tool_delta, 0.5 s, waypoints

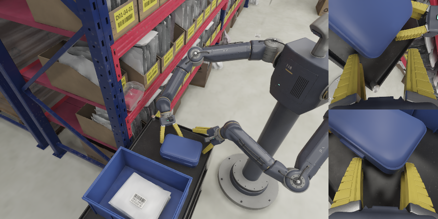R 41 1090 785, 21 65 -73, -97 5 -23, 98. L 199 1050 758, -61 74 27, -41 -60 69, 110. Camera 1959, 0 72 69, 100 1 0

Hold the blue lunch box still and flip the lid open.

R506492509503501498499 L504507506498499502500
